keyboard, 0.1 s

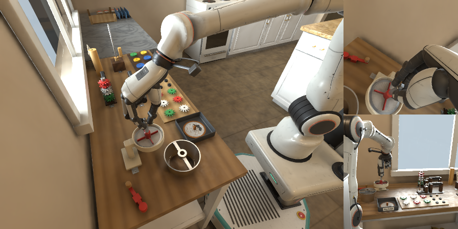R -90 403 385, 1 100 -3, -92 0 -39, 3, tips 21 55 177, 34 81 179, 9 78 178, -14 60 80, -31 59 72. Camera 1414, -1 70 72, 100 1 0

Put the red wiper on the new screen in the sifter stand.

> z2 index 0 1 0 middle 0 1 0
